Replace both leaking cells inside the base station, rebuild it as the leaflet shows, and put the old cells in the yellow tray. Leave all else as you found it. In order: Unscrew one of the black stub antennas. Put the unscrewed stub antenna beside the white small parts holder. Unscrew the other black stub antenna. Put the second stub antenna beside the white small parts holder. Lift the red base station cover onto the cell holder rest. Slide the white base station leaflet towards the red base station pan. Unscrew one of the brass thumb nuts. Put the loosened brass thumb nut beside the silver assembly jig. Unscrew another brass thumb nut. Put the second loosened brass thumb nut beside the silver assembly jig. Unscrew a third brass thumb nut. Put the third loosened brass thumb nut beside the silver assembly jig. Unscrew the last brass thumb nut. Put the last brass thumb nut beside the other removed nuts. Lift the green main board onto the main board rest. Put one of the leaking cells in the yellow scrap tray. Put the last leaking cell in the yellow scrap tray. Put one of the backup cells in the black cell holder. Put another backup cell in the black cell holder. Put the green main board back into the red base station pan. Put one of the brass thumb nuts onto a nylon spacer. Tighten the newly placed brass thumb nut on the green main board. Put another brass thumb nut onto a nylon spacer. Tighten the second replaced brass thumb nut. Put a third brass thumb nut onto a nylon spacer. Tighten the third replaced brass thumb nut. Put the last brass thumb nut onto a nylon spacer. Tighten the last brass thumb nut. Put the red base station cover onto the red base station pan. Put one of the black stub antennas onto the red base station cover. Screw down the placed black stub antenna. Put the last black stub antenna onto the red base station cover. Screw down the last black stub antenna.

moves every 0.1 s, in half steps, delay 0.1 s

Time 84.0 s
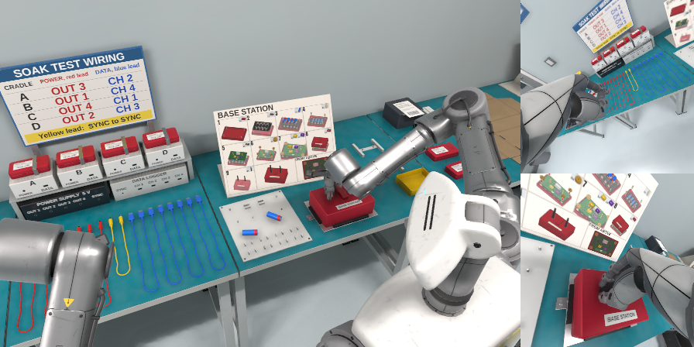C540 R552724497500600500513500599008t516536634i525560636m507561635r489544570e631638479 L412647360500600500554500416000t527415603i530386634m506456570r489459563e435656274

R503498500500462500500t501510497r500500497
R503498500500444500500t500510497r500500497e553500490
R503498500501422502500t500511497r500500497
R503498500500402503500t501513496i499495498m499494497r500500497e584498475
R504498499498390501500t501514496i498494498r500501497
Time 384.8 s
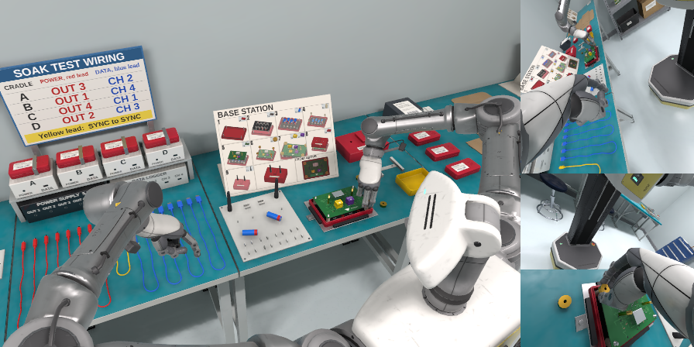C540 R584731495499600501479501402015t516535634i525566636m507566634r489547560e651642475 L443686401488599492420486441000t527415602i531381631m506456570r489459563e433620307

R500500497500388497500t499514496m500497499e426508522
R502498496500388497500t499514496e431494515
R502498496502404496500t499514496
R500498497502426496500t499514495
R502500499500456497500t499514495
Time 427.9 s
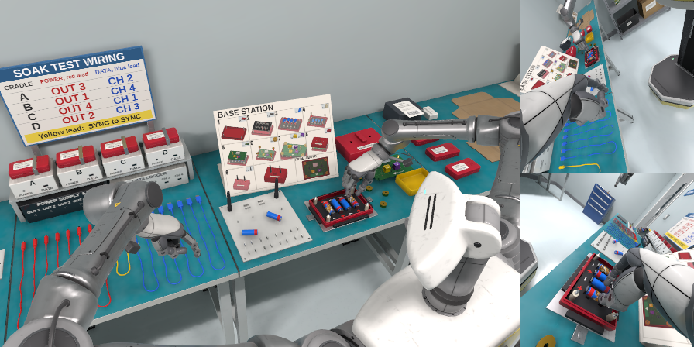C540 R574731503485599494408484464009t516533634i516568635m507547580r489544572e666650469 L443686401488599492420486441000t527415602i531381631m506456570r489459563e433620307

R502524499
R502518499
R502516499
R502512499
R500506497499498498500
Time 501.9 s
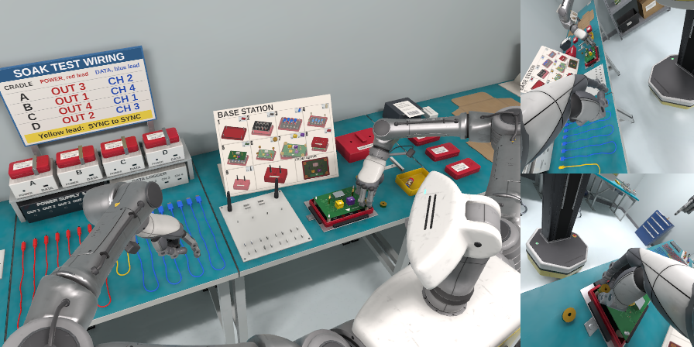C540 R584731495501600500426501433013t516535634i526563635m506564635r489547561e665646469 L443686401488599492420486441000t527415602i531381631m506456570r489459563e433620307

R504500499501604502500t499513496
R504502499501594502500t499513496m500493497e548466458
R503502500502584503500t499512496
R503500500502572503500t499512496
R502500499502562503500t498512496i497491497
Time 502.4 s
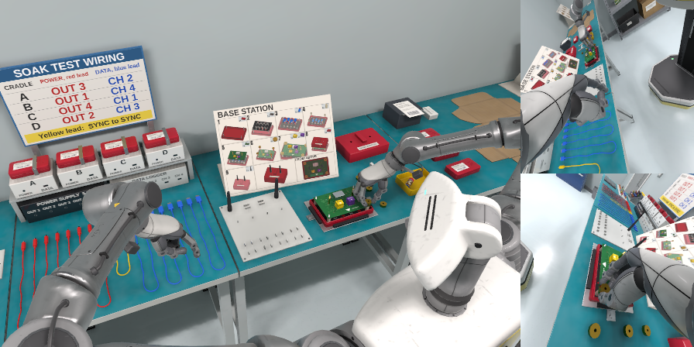C540 R585731495501600499400501507013t516535634i527564636m507564635r489547561e677639458 L443686401488599492420486441000t527415602i531381631m506456570r489459563e433620307

R502500499501558502500t498512497
R503500498501562502500t499512496
R503502498501568502500t499512496i498492497e515520493
R503502498501572502500t499512496
R503500498501582502500t498512496
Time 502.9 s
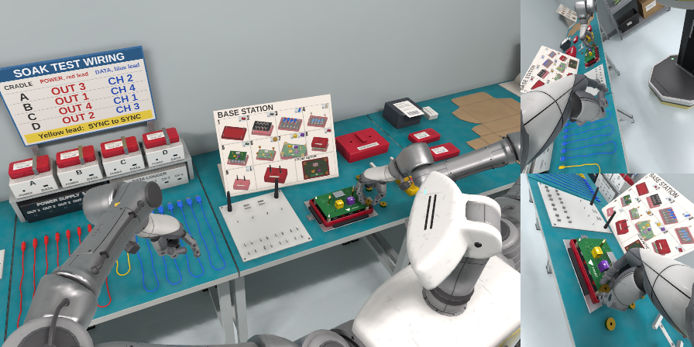C540 R585731495501600499420501560013t516535633i526564635m507564635r489547561e682643455 L443686401488599492420486441000t527415602i531381631m506456570r489459563e433620307

R502500499503598500500t498512496
R502500499503608500500t498512497e453532547
R502500499503612500500t498512496
R502500499502614499500t498512496
R502500499500614497500t498513496e400528567
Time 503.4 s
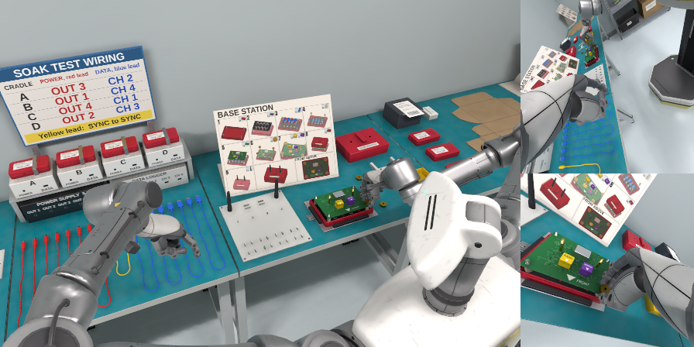C540 R584731495498600500502500600013t516534634i526564635m507564635r489547561e670651467 L443686401488599492420486441000t527415602i531381631m506456570r489459563e433620307

R502500499500602497500t498513497m500494498
R502498496500580497500t498513497
R502498496499552496500t498514496m500495498
R503500498499524496500t498513496
Rt498511497i499494498m500495498
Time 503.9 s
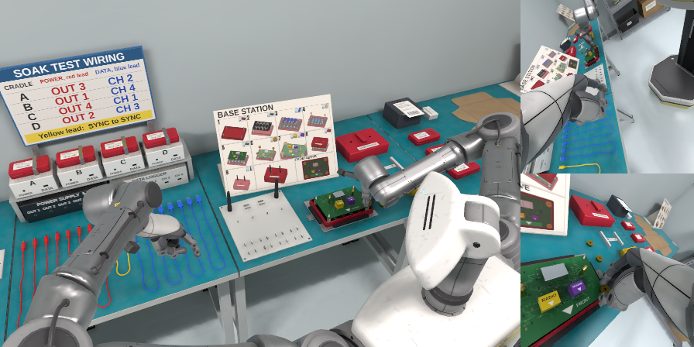C540 R585731495500600500559500581013t516534634i526564635m507564635r489547561e655654475 L443686401488599492420486441000t527415602i531381631m506456570r489459563e433620307

Rt498509497m500496498
Rt498511497m500495498
Rt499506498i499497499m500497499
Rt500501500i499500500m500500501
R502500499500496500500t500499500i500501500m500501500
R502500499500488500500
R502500499500462500500t500499500i500501500m500501500e529492488
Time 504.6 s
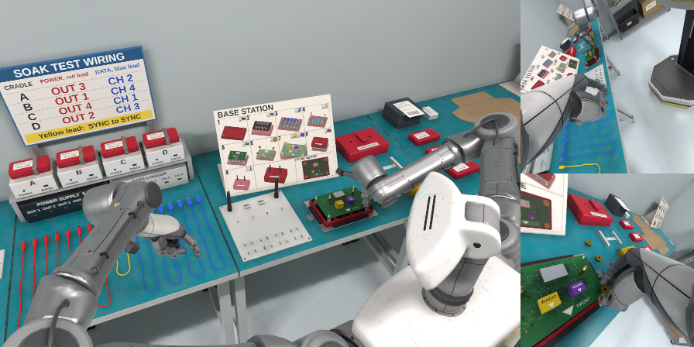C540 R585731495500600500558500582016t516533634i526565635m507565636r489547561e655654475 L443686401488599492420486441000t527415602i531381631m506456570r489459563e433620307

R502498499501426502500t500499500i500501500m500502500
R502498499501400502500t499496500i500505500m500506500
R503498498500390503500t499495500i500506500m500507499r500498505
R503498498500388503500t500497500m500504500r500499506e589466436
R502498499500386503500t500501500m500501500r500499506
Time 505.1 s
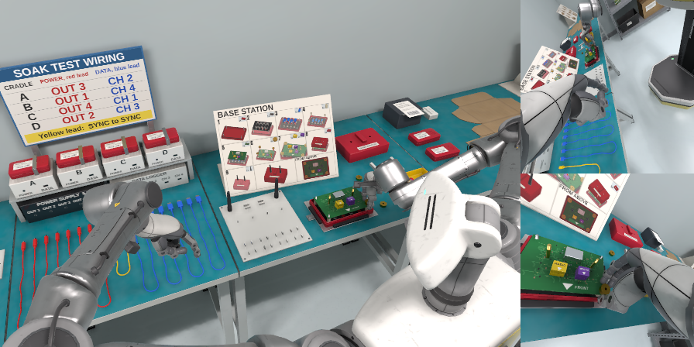C540 R585731495501600499487501599027t515528634i526570635m507572635r489545563e674649463 L443686401488599492420486441000t527415602i531381631m506456570r489459563e433620307

R502498499500388503500i500501500r500499505
R502498499500394503500r500498504
R502498499498404504500r500499503e509466483
R503498500498422504500i500501500
R501498502500436503500r500500501
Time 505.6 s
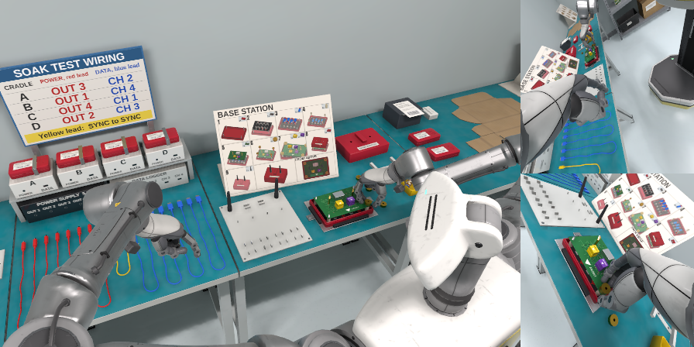C540 R585731495502600500416502555026t515529634i526572635m507571635r489543570e681642456 L443686401488599492420486441000t527415602i531381631m506456570r489459563e433620307

R501498502501442502500
R500498500500444500500e466474521
R502498499500442500500i500499500
R499496498499440498500
R498496497499438498500e463510531
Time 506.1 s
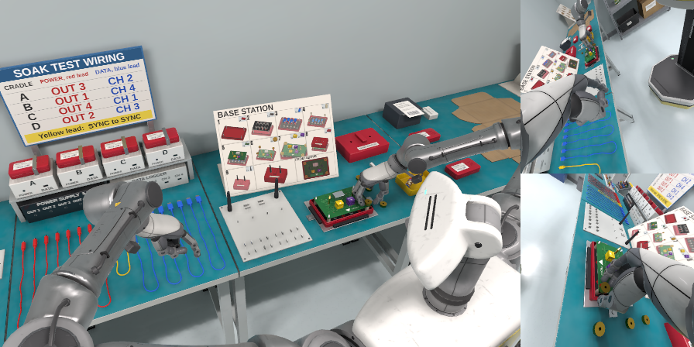C540 R585731495500600501400500504026t515529634i526572635m507571635r489543571e676636458 L443686401488599492420486441000t527415602i531381631m506456570r489459563e433620307

R498498497499424498500
R500498497499404498500
R499498496497392500500e422528556
R499498498497388500500
R499496498499388498500
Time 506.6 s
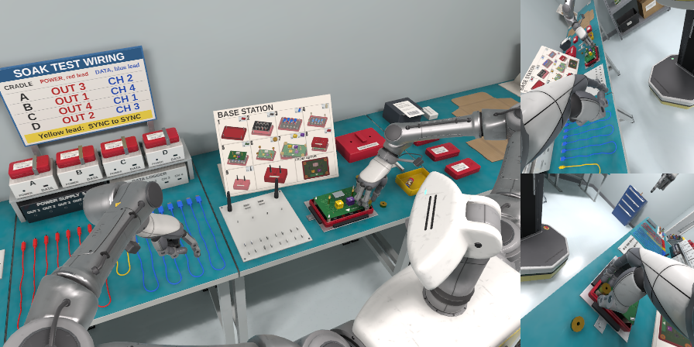C540 R585731495499600500431499428026t515529634i526572635m507572635r489543571e660642471 L443686401488599492420485441000t527415602i531381631m506456570r489459563e433620307

R502498499499388496500e410526544
R502500499502388496500
R500498500502386496500e415512531
R502500499502388496500
R500498500502390496500
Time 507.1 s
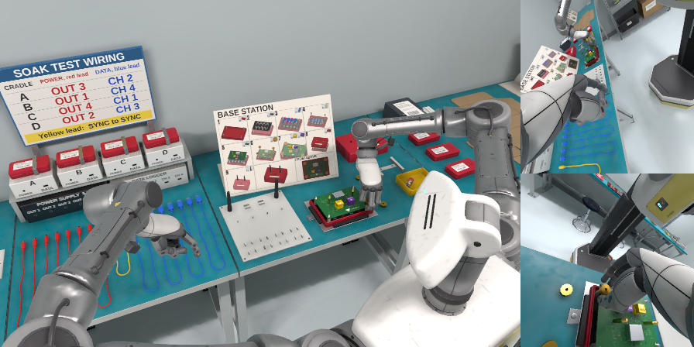C540 R585731495498600499524500403026t515529634i526572635m507572635r489543571e642646479 L443686401488599492420486441000t527415602i531381631m506456570r489459563e433620307

R500496500502408496500e457504510
R500492500502436496500
R503494500503466498500
R503498500
R503498500502498499500
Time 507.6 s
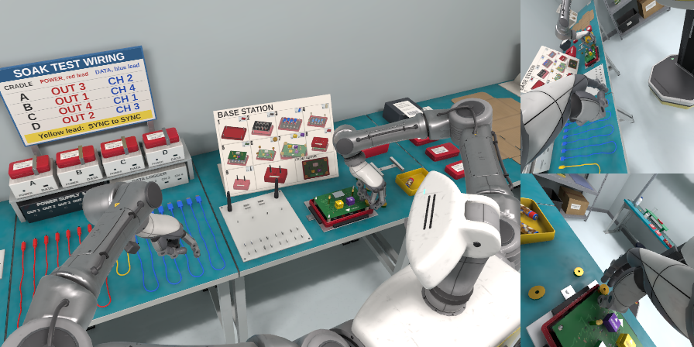C540 R584730495500600499575500433026t515529634i526572635m507572635r489543571e636647480 L443686401488599492420486441000t527415602i531381631m506456570r489459563e433620307

hold
Rt500501500m500499500
R500500500t501504500i500497500m500496500
Rt501505500i500496500m500495500
Ri500496500m500495500
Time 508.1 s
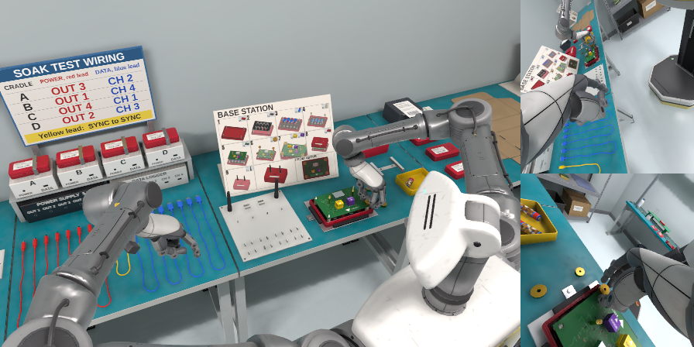C540 R584730495500600500575500434020t516533634i526569635m507568636r489543571e636647480 L443686401488599492420486441000t527415602i531381631m506456570r489459563e433620307

Rt501504500i500496500m500495500
R502498499500502500500t500499500i500496500m500497500
Rt500501500i499500500m500498499
Rt501507498i499498499m500497498r500500499
Rt501513496i499496498m500494497r500500497
R502500499500510500500t501515495i499494498m500493497
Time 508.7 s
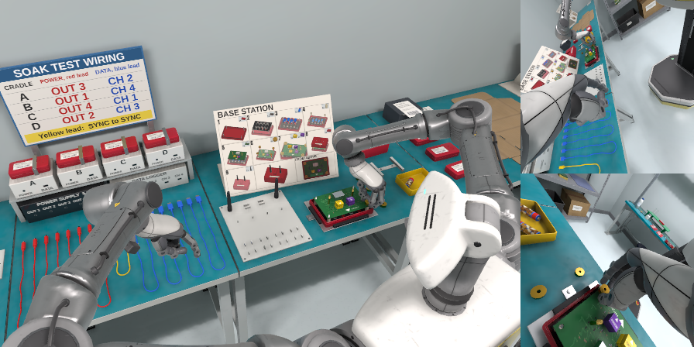C540 R584730495500600500574500433017t516534634i525567635m507566636r489543571e636647480 L443686401488599492420486441000t527415602i531381631m506456570r489459563e433620307

R502498499500522500500t501514496i499494498r500500497
R502498499500540500500t501513496m499493497r500500497
R502498499500558500500t501513496r500500497e510498497
R502498499501580502500t500510497i499495499m499494498r500500497
R502498499501598502500t500509498m500495498r500501497
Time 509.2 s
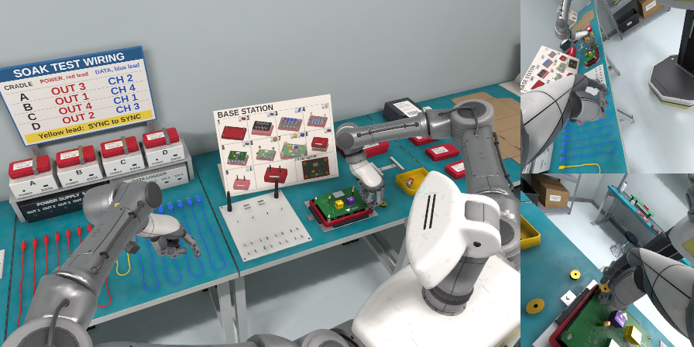C540 R584730495501600500547500412014t516535634i525567635m506565635r489543565e640646479 L443686401488599492420486441000t527415602i531381631m506456570r489459563e433620307

R503498498500608500500t500511497m500494498r500501497e553492484
R503498498498612501500t501513496i499494498r500501497
R502498499500612503500t501514496r500501498
R502498499501612502500t501514496e577480463
R502498499501612502500t500513496r499502499
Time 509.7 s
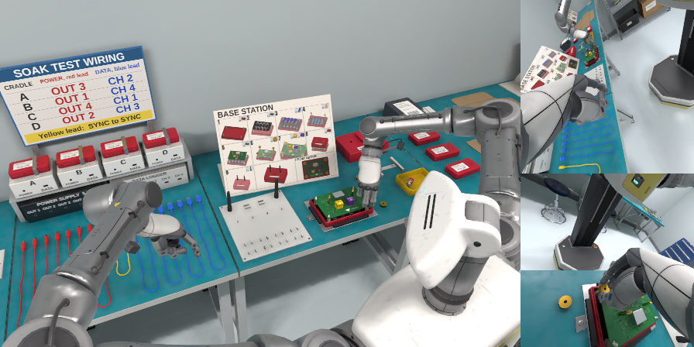C540 R584730495501600500453500412014t516535634i525566635m506565635r489545561e657643472 L443686401488599492420486441000t527415602i531381631m506456570r489459563e433620307

R502498499501612502500t500513496m500494497
R502498499502606503500t500513496e570474450
R504498499502598503500t500513496
R502500499502586503500t500513496e539468462
R500498497502572503500t500513496i499493498
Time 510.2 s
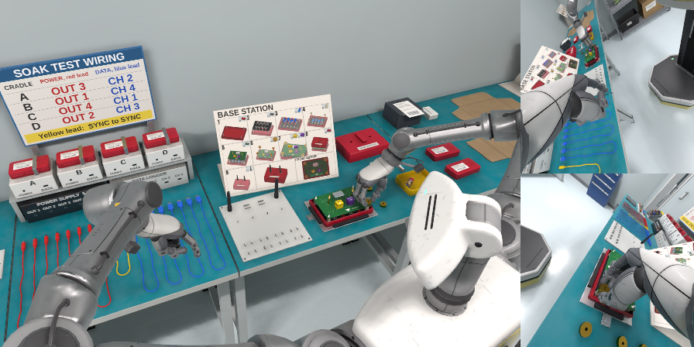C540 R585731495502600500402501478014t516536634i526567635m507565635r488547560e672637462 L443686401488599492420486441000t527415602i531381631m506456570r489459563e433620307

R500498497502560503500t500512496
R499498496501552502500t500512496
R499498496501552502500t500512496
R501498494501560502500t500513496m500494498
R501498494501568502500t500513496
